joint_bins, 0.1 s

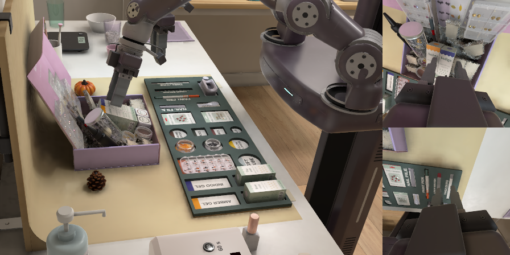R joints 13 11 35 95 0 39 -30, 417 -270 129, 0 0 -100, 30 -95 0, 22. L joints -33 58 -1 71 -32 48 56, 572 -40 100, 33 26 -91, 8 -97 -25, 46. Torso joints 631. Base. Camera 694 1006 674, -26 -81 -52, -96 25 9

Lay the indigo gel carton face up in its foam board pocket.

128 128 128 128 128 128 128 60 128 129 128 127 128 128 128 124 128 128 128 128
